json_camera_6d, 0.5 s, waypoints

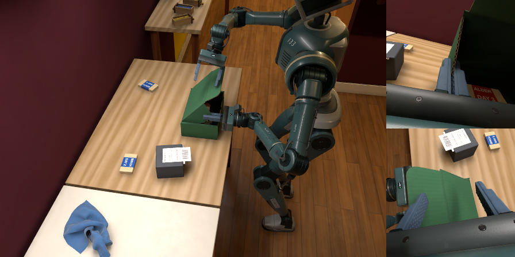R 54 -200 1479, -27 96 8, -96 -27 -1, 80. L 56 -53 1517, -99 -10 12, 16 -70 70, 2. Base. Camera 1147, -2 -72 -70
{"right": {"position": [0.054, -0.200, 1.479], "rotation": [-0.013, 0.083, -0.996, -0.964, -0.266, -0.009], "gripper": 0.080}, "left": {"position": [0.056, -0.053, 1.517], "rotation": [-0.014, -0.712, -0.702, 0.158, -0.695, 0.701], "gripper": 0.002}, "base": [0.000, 0.000, 0.000]}

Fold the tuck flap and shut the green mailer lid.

{"right": {"position": [0.054, -0.160, 1.519], "rotation": [-0.084, 0.078, -0.993, -0.979, -0.193, 0.067], "gripper": 0.080}, "left": {"position": [0.054, -0.049, 1.520], "rotation": [-0.042, -0.721, -0.692, 0.150, -0.689, 0.709], "gripper": 0.000}, "base": [0.000, 0.000, 0.000]}
